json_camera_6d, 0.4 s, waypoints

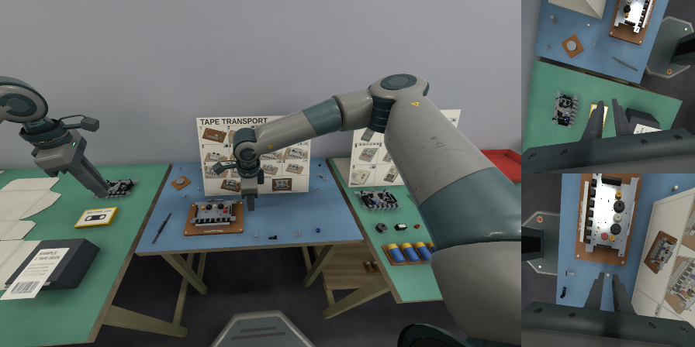R -34 112 627, 0 71 70, -6 -70 71, 19. L -461 47 506, 0 71 70, 46 62 -63, 20. Base. Camera 559, 0 -71 -70
{"right": {"position": [-0.034, 0.112, 0.627], "rotation": [-0.998, 0.046, -0.041, -0.061, -0.700, 0.712], "gripper": 0.019}, "left": {"position": [-0.461, 0.047, 0.506], "rotation": [0.887, -0.321, 0.331, 0.461, 0.622, -0.633], "gripper": 0.020}, "base": [0.000, 0.000, 0.000]}

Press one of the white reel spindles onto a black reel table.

{"right": {"position": [-0.034, 0.118, 0.633], "rotation": [-0.998, 0.046, -0.040, -0.061, -0.700, 0.711], "gripper": 0.019}, "left": {"position": [-0.460, 0.047, 0.506], "rotation": [0.887, -0.320, 0.331, 0.461, 0.622, -0.633], "gripper": 0.020}, "base": [0.000, 0.000, 0.000]}
